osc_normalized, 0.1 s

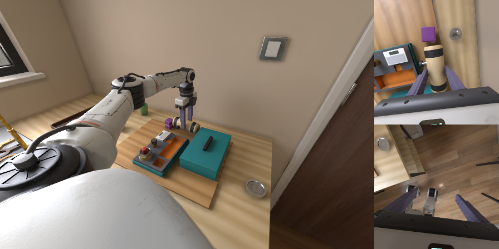R 337 -160 1002, 0 0 -100, 0 -100 0, 128. L 502 604 834, 0 -1 -100, 92 38 0, 55. Base. Head 54 34. Camera 122 72 1278, 48 67 -57, 81 -58 0

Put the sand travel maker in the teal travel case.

[0.000, 0.000, 0.000, 0.000, 0.000, 0.000, -1.00, -0.060, -0.036, 0.059, -0.006, -0.005, -0.174, 0.30, 0.000, 0.000, 0.000, 0.000, 0.000]
